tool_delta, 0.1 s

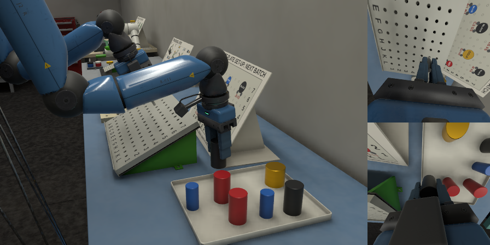R 75 374 779, 8 100 5, 52 0 -85, 39. L -115 278 976, 38 92 11, 88 -40 25, 11. Base. Camera 474, -1 36 93, 100 4 0

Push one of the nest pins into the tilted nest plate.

R500500499500500500490 L456505510497499500489 B500500500
